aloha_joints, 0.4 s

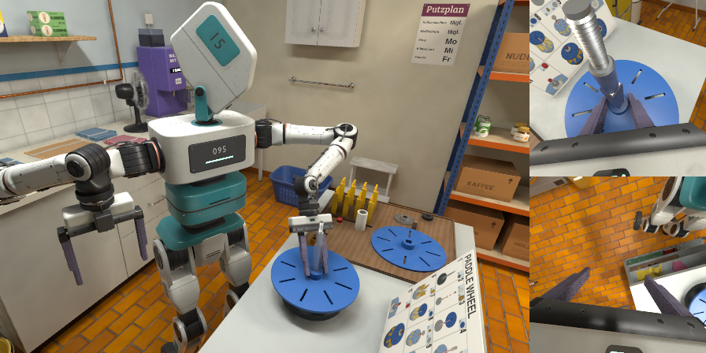R joints 115 84 -90 121 -75 109 -140, 328 -383 261, 0 0 -100, 0 100 0, 128. L joints 95 49 -112 124 49 -54 -114, 493 129 103, 53 -24 -82, -42 -91 0, 47. Torso joints 387. Base. Camera 974 -443 768, -72 54 -44, 59 80 3
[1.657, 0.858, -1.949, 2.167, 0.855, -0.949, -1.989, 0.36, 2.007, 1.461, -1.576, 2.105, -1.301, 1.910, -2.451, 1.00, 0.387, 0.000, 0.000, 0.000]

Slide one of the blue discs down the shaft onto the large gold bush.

[1.641, 0.847, -1.954, 2.157, 0.838, -0.951, -1.978, 0.29, 2.007, 1.462, -1.577, 2.104, -1.302, 1.910, -2.453, 1.00, 0.387, 0.000, 0.000, 0.000]
